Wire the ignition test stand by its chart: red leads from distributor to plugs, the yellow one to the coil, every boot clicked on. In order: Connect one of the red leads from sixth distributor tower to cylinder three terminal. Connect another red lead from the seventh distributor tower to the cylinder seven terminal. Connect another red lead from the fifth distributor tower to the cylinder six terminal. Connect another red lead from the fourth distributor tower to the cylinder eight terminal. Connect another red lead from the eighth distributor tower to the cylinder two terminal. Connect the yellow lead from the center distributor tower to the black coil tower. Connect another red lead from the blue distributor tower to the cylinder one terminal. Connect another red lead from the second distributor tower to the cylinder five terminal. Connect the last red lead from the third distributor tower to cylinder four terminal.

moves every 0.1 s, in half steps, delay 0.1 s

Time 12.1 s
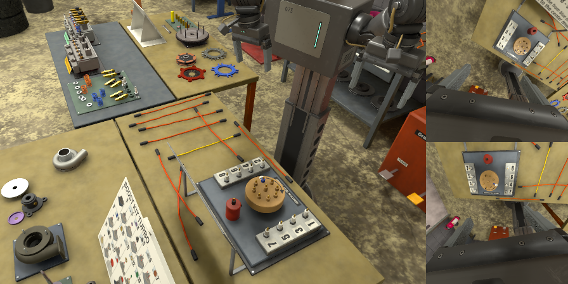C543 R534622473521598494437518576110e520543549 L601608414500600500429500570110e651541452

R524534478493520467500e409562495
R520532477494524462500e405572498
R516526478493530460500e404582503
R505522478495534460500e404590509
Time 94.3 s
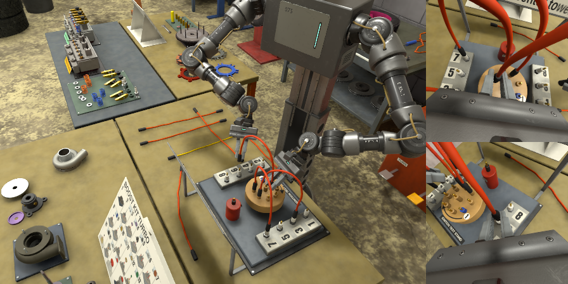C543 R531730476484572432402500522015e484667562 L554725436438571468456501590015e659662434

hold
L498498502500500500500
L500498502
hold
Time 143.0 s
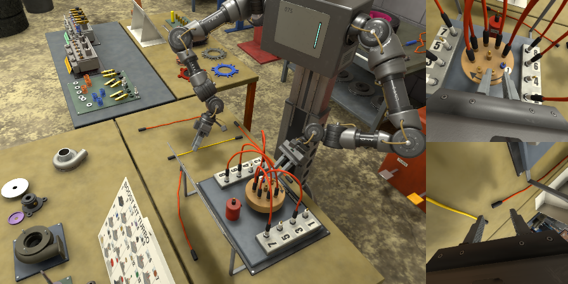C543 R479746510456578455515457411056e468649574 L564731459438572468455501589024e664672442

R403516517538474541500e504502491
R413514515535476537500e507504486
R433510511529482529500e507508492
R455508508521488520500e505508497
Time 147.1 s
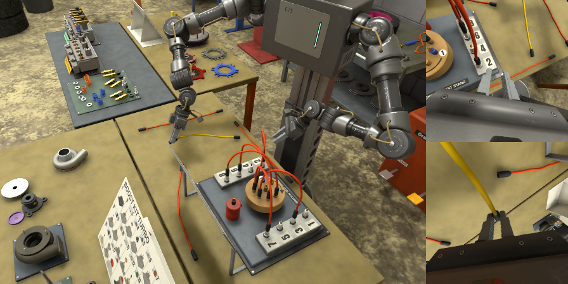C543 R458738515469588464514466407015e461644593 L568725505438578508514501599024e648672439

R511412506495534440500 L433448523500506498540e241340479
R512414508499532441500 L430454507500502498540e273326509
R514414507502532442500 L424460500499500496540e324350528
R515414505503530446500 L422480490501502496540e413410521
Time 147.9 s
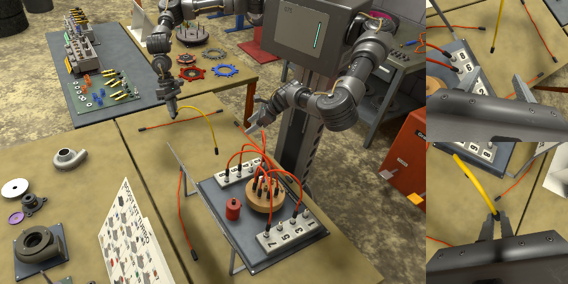C543 R462704518522590463450478416015e456627602 L539714508441579514523500597078e594636436

R505460503505512476500 L484530465500510502500
R503472503502508483500 L494518481
R501480504502506489500 L499508494500502502500
hold
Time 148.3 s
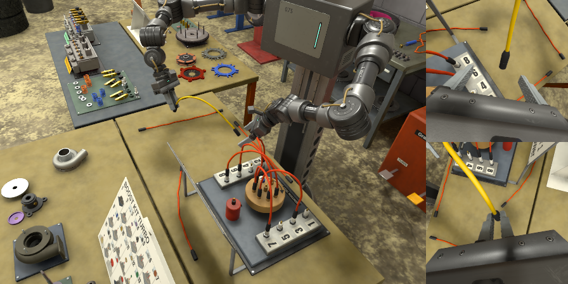C543 R463695518535586464440491421015e456624601 L534720500442579519530499595100e602641432

R502496500
hold
hold
L500500500
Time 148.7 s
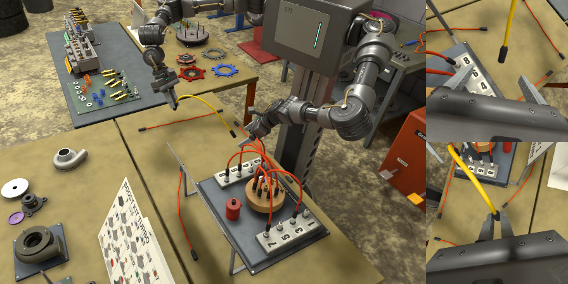C543 R464695518536586464439492421015e456624601 L534720500441578520531499595100e602641432

hold
hold
hold
hold
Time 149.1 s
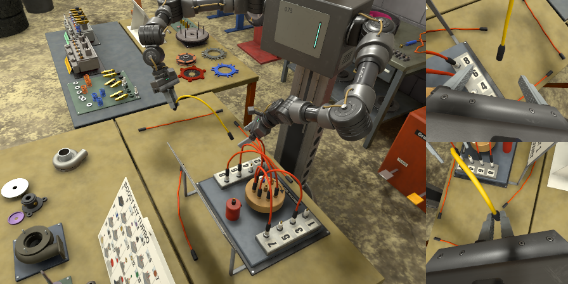C543 R464695518536586464439492421015e456624601 L534720500441579519531499595100e602641432

hold
hold
hold
hold
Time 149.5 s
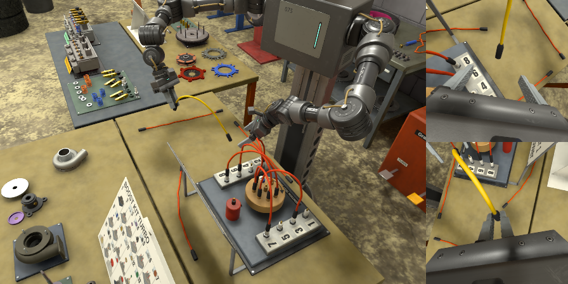C543 R464695518536586464439492421015e456624601 L534720500441579519531499595100e602641432

hold
hold
hold
hold
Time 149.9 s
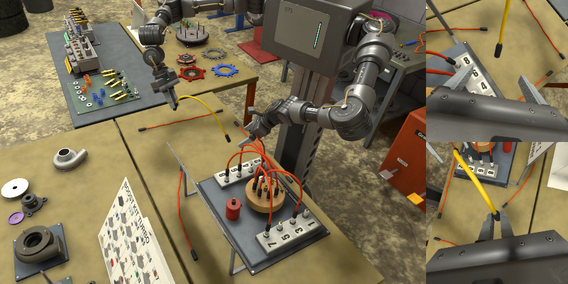C543 R464695518536586464439492421015e456624601 L534720500441579519531499595100e602641432

hold
hold
hold
hold
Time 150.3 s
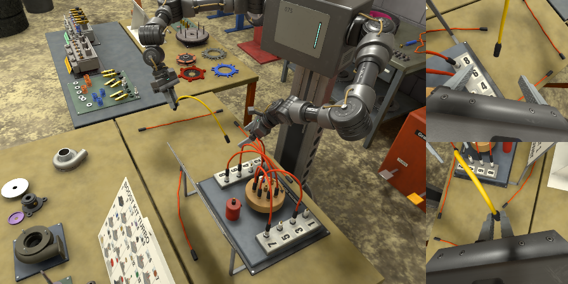C543 R464695518536586464439492421015e456624601 L534720500441579519531499595100e602641432

hold
hold
hold
hold
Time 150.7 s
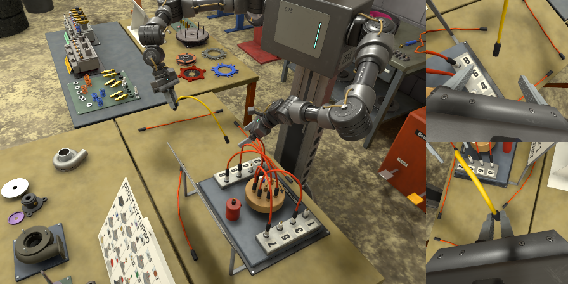C543 R464695518536586464439492421015e456624601 L534720500441579519531499595100e602641432

hold
hold
hold
hold
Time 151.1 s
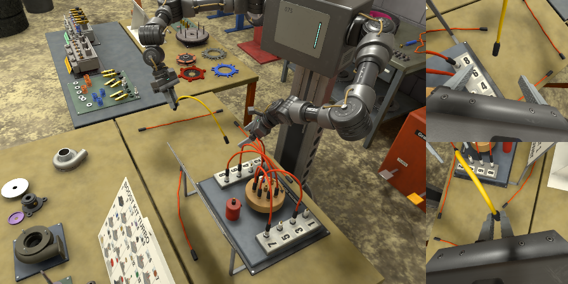C543 R464695518536586464439492421015e456624601 L534720500441579519531499595100e602641432

hold
hold
hold
hold
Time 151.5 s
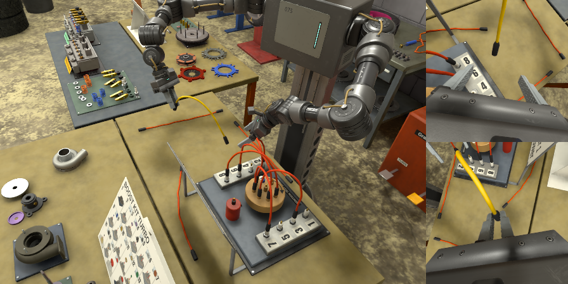C543 R464695518536586464439492421015e456624601 L534720500441579519531499595100e602641432

hold
L494504499499500494460
L487512499497500486460
L473520498493502477460
L465528498489502470460
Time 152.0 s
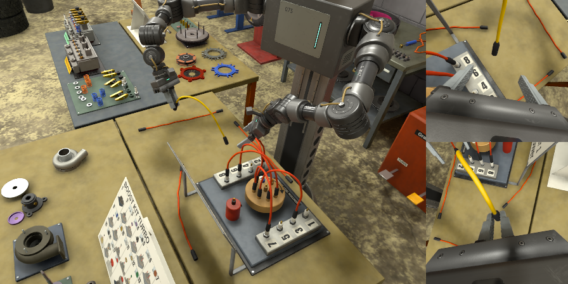C543 R464694518536586464439492421015e456624601 L533721500444581519531499595094e598639434

L458526497490500472460
L458520503493500477500
L453512508495500487500e441488548
L450506515e450492544
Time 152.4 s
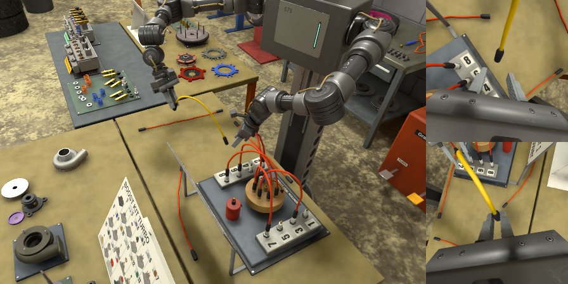C543 R463695518536586464439492421015e456624601 L525726500460591514531499595040e583634443

L458504513500500498500
L470502511
L485500505
hold
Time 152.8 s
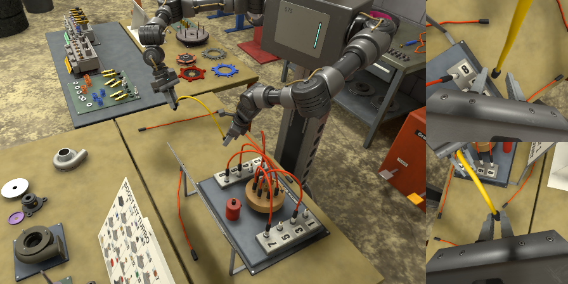C543 R464695518536586464439492421015e456624601 L517728502463592513531499595040e575633450

hold
L502498500500500500460
hold
L498500502
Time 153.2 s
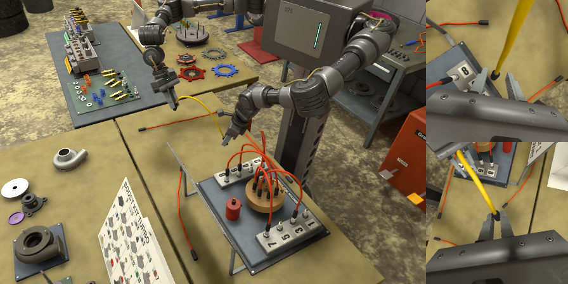C543 R464695518536586464439492421015e456624601 L516727502463592513531499595040e575633450

hold
hold
hold
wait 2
R506500490500502498500 L505486495498496502500
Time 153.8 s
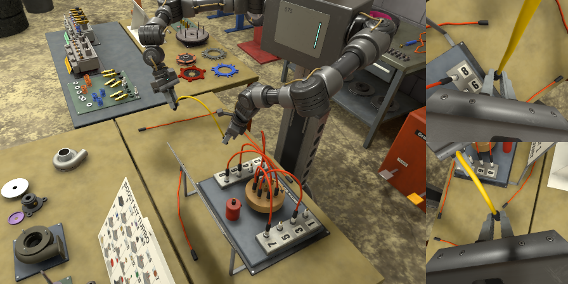C543 R464695518536586464439492421015e456624601 L516728503463592513531499595014e575633451

R514502479500504498500 L510470490498492502500
R524504462500508498500 L514448481497488505500
R532506448498510498500 L521432473497484505500
R538508439496512499500 L525418464497482505500e518434469
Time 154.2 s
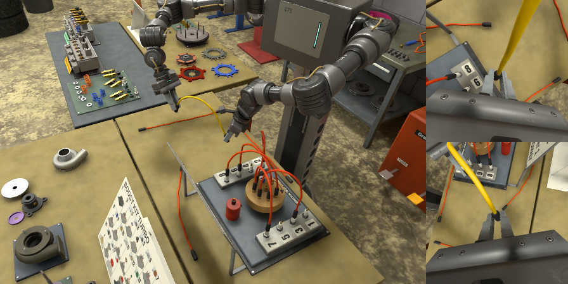C543 R467695513535586462436493424015e456626597 L518720500460591509525501597014e577627447

R541508434495512497500 L530414459497480505500e520426471
R539508434497514497500 L529418455497482507500e530432469
R537508435497514497500 L528426451497484507500e534436468
R539508434495512497500 L530430442497484507500e544440466
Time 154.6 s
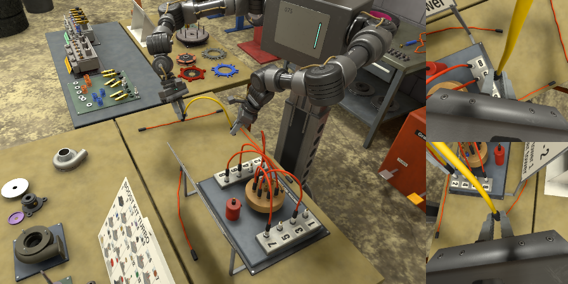C543 R473697501534584458430493429015e458629591 L523705493456590503514503599014e581617442

R540508432495512497500 L533430435497484507500
R539508434497512497500 L533436435497486507500
R539510434497514497500 L534440433497488507500
R538510432495514497500 L539446426499486506500
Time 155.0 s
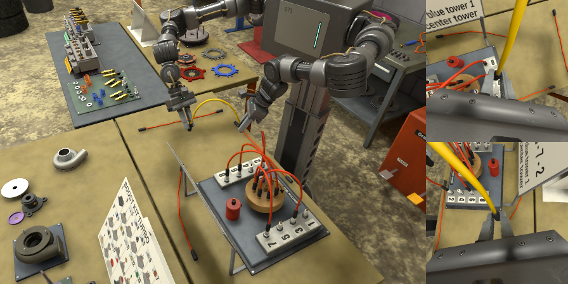C543 R481699488532582453424493435015e461633581 L529691481452587497503505600014e591605434

R541510427495514497500 L544448419499486506500
R543514425497514495500 L549456416498486509500e598472462
R543514423495514495500 L556470418498486509500
R544514421495514495500e534518439 L566488420498486509500
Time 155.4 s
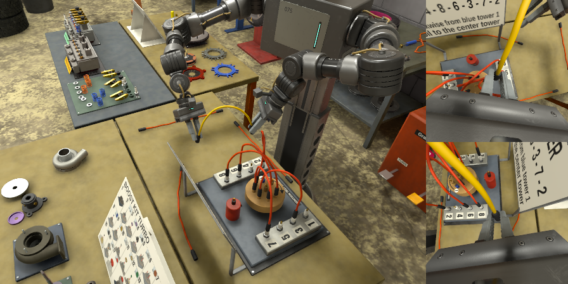C543 R489701473530580448418494443015e465638570 L538681465448585491493506600014e609599426

R544514421495514495500e538516439 L576506424498486511500
R546516422495514495500e542518438 L583530439500486510500
R545518425495514495500 L586548454500486510500
R540518430495514495500 L579560477500488510500
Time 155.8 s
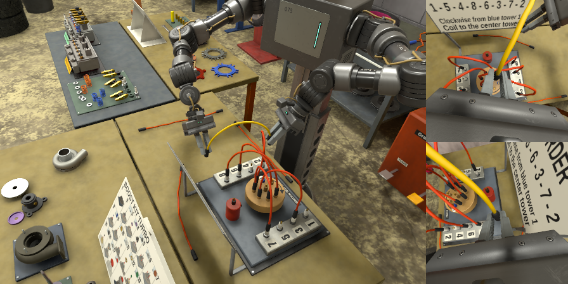C543 R498704457528577443413495451015e473642558 L552682450444581485483506598014e633603420

R533518437495512495500 L566568494498488511500
R533520444497510497500 L548578514498484511500
R533524446497510497500 L535586527500482510500
R536528447497510497500 L511586532501480512500
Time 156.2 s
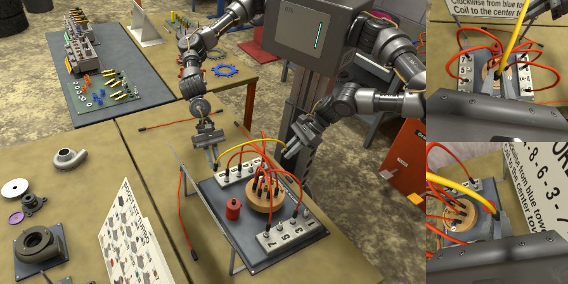C543 R506708444525575439409497459015e482646547 L566695448440577479473505596014e652620419

R537534453497510495500 L491580524501480512500e523620530
R544536460495510495500 L468574511500482510500e500608529
R547538469495510497500 L449564493500486510500e483586526
R543534480497508497500 L440550480500490508500
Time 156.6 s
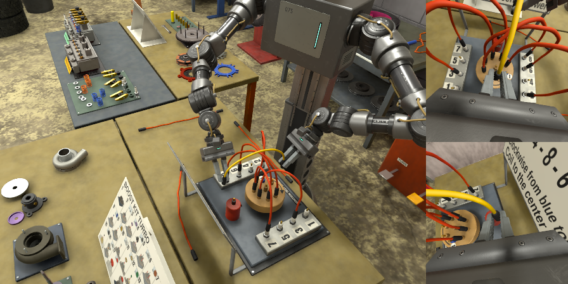C543 R514715434523573436406499465015e493651539 L566712452438573471460502591014e656643424

R536528488498506498500 L443536476499494506500
R527520494500504498500 L456524477
R520514498500504498500 L472516484500498502500
R510506500 L486506493
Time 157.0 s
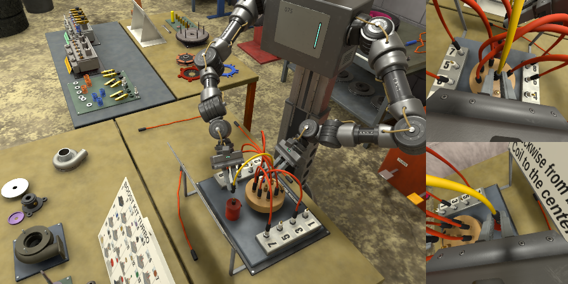C543 R522721430522571433405500470015e500656537 L555721447437571467455501589014e649652427

hold
hold
L500500500
hold
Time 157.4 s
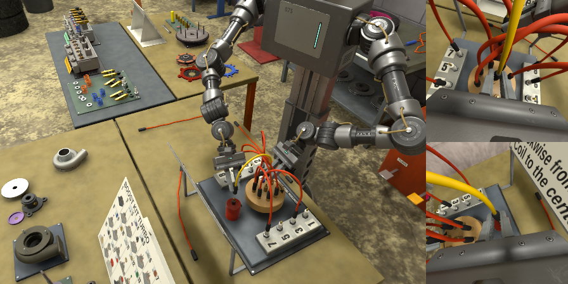C543 R523722431521571433404501470015e500657537 L554722447437571467454501589014e649652427

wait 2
R498508502 L500508502
R498518502500500502500 L498516502
R498526502 L498522502
R498526502500500502500 L498522500
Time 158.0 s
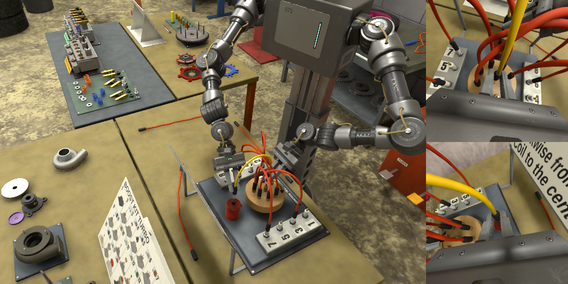C543 R522723431521571433405500470015e500657537 L554723447437571467454500589014e649653428

R498526502 L500524500
R500524502 L500522500
R502520500 L500520500
R500520500 L500520502
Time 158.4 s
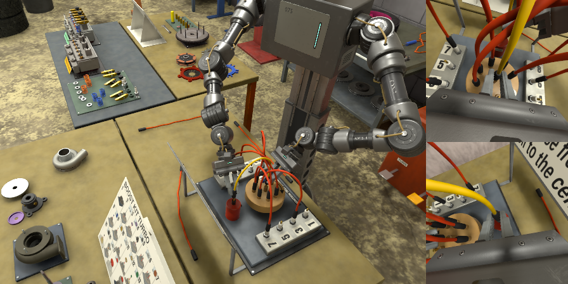C543 R522729431521572434405500470015e503659537 L554728447437571467454500589014e649656429

R500522500 L500522502
R498526502 L500524500
R498528502 L502530500e493510506
R498532502 L500534500e491512506
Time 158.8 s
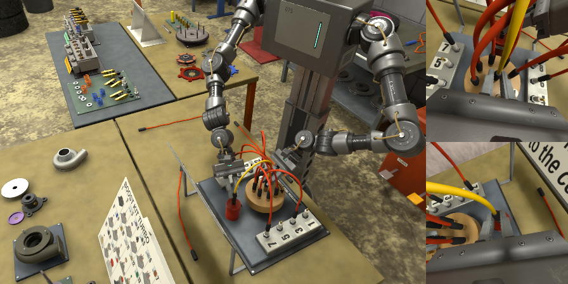C543 R523732431521571432405499470015e506661536 L554731447437570467454500589014e649658430

R498532502 L500534500e493510504
L500532500503502495500
hold
hold
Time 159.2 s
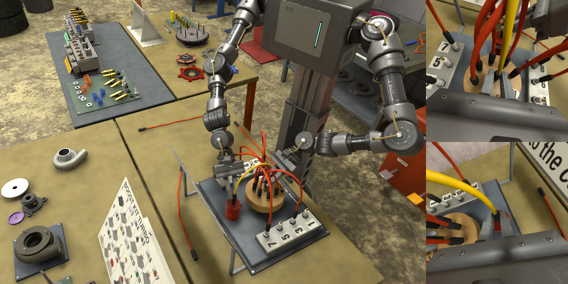C543 R523733431520570432404499470015e507661535 L554732447436569466454500589015e648659431

R498510502 L500512500
R498498502 L500498500
R499496504 L500496500
hold
